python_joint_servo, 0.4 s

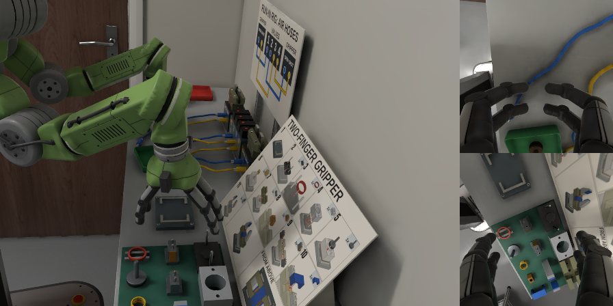R joints 39 -40 81 82 116 161 105, 358 -379 136, 15 4 -99, 85 -52 10, 126, tips 18 -74 147, 18 74 147, -18 74 147, -18 -74 147. L joints 2 -24 52 84 121 146 -67, 422 212 24, 0 1 -100, 99 -12 0, 23, tips 18 19 130, 18 -19 131, -18 -20 131, -18 19 130. Torso joints 746. Base. Camera 185 -992 642, 34 80 -49, 94 -34 10
right.servo_j([0.674, -0.692, 1.412, 1.424, 2.026, 2.815, 1.827])
right.gripper.move(0.126)
right.move_thumb(0.018, -0.074, 0.147)
right.move_index(0.018, 0.074, 0.147)
right.move_middle(-0.018, 0.074, 0.147)
right.move_ring(-0.018, -0.074, 0.147)
left.servo_j([0.038, -0.412, 0.903, 1.459, 2.118, 2.541, -1.177])
left.gripper.move(0.023)
left.move_thumb(0.018, 0.019, 0.130)
left.move_index(0.018, -0.019, 0.131)
left.move_middle(-0.018, -0.020, 0.131)
left.move_ring(-0.018, 0.019, 0.130)
torso.move(0.746)
base.move(0.000, 0.000, 0.000)

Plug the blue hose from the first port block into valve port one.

right.servo_j([0.674, -0.693, 1.412, 1.425, 2.027, 2.815, 1.826])
left.servo_j([0.027, -0.438, 0.917, 1.469, 2.117, 2.543, -1.211])
left.move_thumb(0.018, 0.020, 0.131)
left.move_index(0.018, -0.018, 0.131)
left.move_ring(-0.018, 0.020, 0.131)
